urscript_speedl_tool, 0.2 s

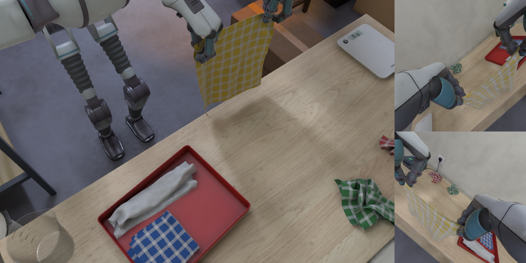R 11 643 607, 0 100 0, 72 0 -70, 0, tips 18 51 153, 30 61 154, 5 64 155. L 193 641 730, 0 100 -1, -44 1 90, 0, tips 16 -50 153, 30 -59 154, 5 -65 154. Base. Camera 1790, 0 87 50, 100 0 0

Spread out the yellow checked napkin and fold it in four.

speedl(in_tool([0.020, -0.115, 0.052, 0.00, 0.00, 0.00]), a=5) # right
rq_move(255) # right
set_thumb([0.000, 0.000, 0.000]) # right
set_index([0.000, 0.000, 0.000]) # right
set_middle([0.000, 0.000, 0.000]) # right
speedl(in_tool([0.018, 0.114, 0.052, 0.00, 0.00, 0.00]), a=5) # left
rq_move(255) # left
set_thumb([0.000, 0.000, 0.000]) # left
set_index([0.000, 0.000, 0.000]) # left
set_middle([0.000, 0.000, 0.000]) # left
set_base([0.000, 0.000, 0.00])
